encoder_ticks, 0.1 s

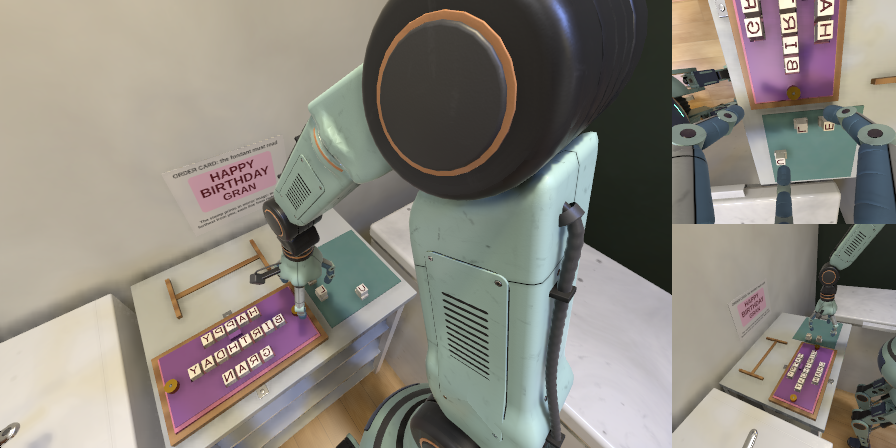R joints -6 9 130 -2 34 43, 346 38 973, 1 0 -100, 81 -58 1, 99, tips 0 -58 147, 50 29 147, -50 29 147. Torso joints 292. Base. Camera 37 165 1544, 56 -39 -73, -57 -82 0
1976,2155,3522,2030,2434,2541,99,0,-58,147,50,29,147,-50,29,147,292,0,0,2048

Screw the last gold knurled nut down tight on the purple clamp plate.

1998,2101,3535,2034,2478,2515,104,0,-60,147,52,30,147,-52,30,147,292,0,0,2048
